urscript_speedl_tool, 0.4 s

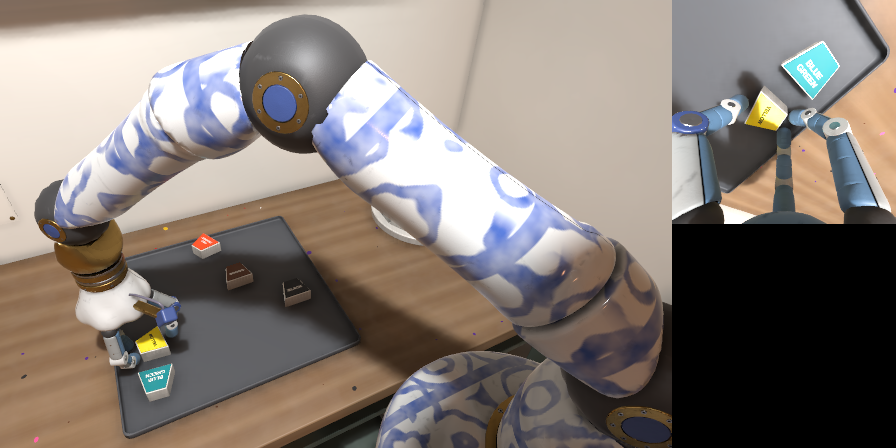R -280 556 391, 0 100 0, -80 1 -59, 40, tips 0 -53 146, 13 8 147, -14 8 147. Base. Camera 1385, 2 63 78, 100 -3 0

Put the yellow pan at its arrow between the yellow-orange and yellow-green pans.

speedl(in_tool([0.000, 0.001, 0.001, 0.00, 0.00, 0.00]), a=5)
rq_move(226)
set_thumb([0.000, 0.028, 0.000])
set_index([-0.009, -0.005, -0.002])
set_middle([0.010, -0.005, 0.001])
set_base([0.000, 0.000, 0.000])
